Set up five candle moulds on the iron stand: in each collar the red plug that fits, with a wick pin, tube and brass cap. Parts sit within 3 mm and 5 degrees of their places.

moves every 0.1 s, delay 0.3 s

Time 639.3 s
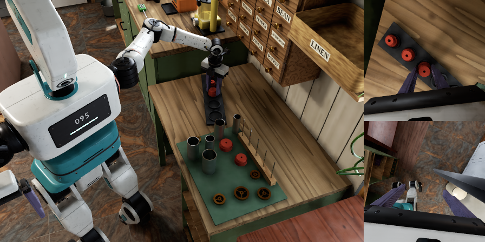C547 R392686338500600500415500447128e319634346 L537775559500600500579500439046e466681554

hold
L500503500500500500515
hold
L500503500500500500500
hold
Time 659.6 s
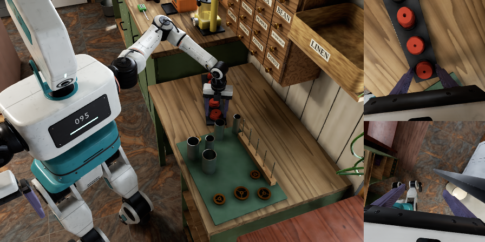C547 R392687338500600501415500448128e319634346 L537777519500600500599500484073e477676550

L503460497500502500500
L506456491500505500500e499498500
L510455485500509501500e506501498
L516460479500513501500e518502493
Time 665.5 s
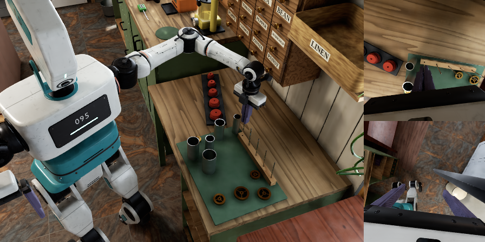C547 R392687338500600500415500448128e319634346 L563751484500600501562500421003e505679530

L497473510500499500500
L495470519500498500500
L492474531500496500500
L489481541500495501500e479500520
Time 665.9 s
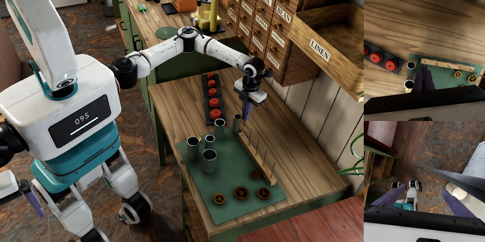C547 R392687338500600500415500448128e319634346 L563746485500600501562500421003e504679531

L487490546500495501500e475501522
L487497549500494500500e473501521
L487502550500494500500
L486506549500494500500
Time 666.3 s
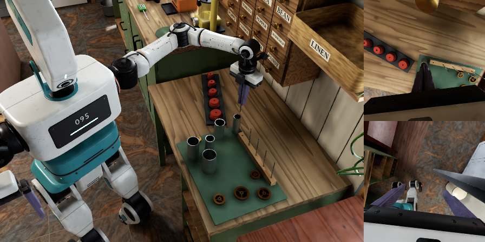C547 R392687338500600501415500448128e319634346 L559736500500600500566500425003e497677538

L486508549501494500500
L487509549501495500500e477501512
L487510549501495500500e478502510
L487510548500494500500e479501509
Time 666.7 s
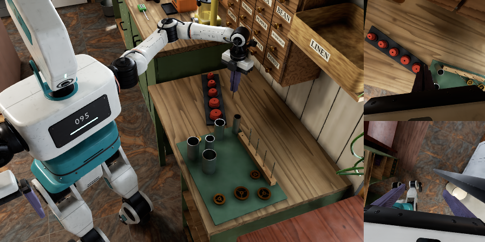C547 R392687338500600501415500448128e319634346 L554737521500600500573499431003e485677546

L486510548500494500500e481500507
L487510548501494500500e485501506
L487510549501495500500
L487510549500495500500
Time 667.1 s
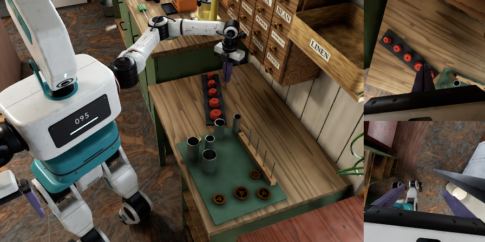C547 R392686338500600501415500447128e319634346 L548742543500600500578500438003e475677551

L487510549501494500500
L487509548501494500500e496504501
L487509547501495500500
L488509545501495500500
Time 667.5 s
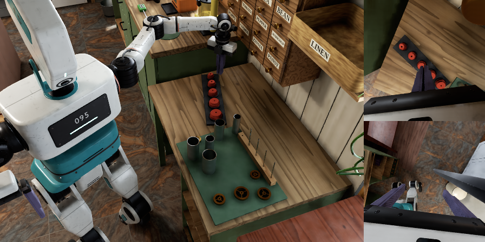C547 R392687338500600501415500447128e319634346 L543746564500600500583500444003e469678553

L490508538501495500500
L492506530501496500500
L495504522
L497503515501499500500
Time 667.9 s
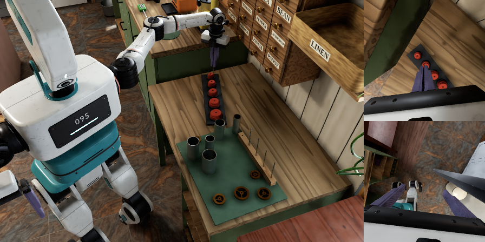C547 R392687338500600501415500448128e319634346 L538750584500600500587500451003e469679553

L498502508
L499500502
hold
hold
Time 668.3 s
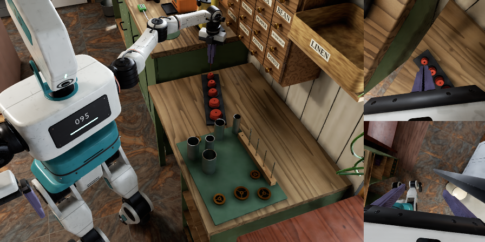C547 R392687338500600501415500448128e319634346 L536752593500600500589500454003e472680552

L502509500
L503517500
L503517500
L501513500
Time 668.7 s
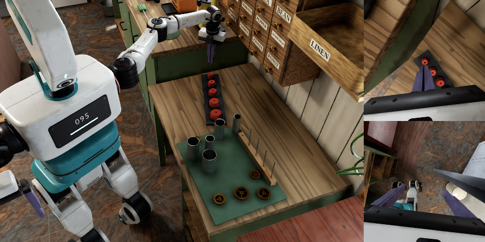C547 R392687338500600501415500447128e319634346 L536752593500600501589501454003e472680552

L500511500
L500512500
L500513500
L500512500
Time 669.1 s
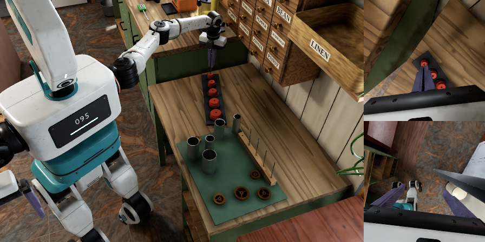C547 R392687338500600501415500447128e319634346 L536759593500600501589501454003e474682551

hold
L501502500
hold
hold
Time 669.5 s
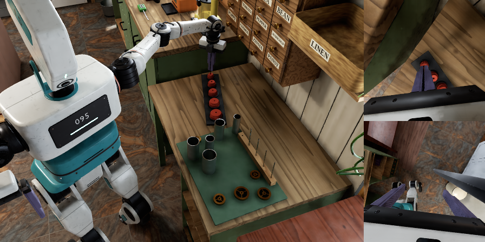C547 R392687338500600501415500447128e319634346 L536764593500600501589500454003e475685551

L500502500500500499527
hold
hold
hold
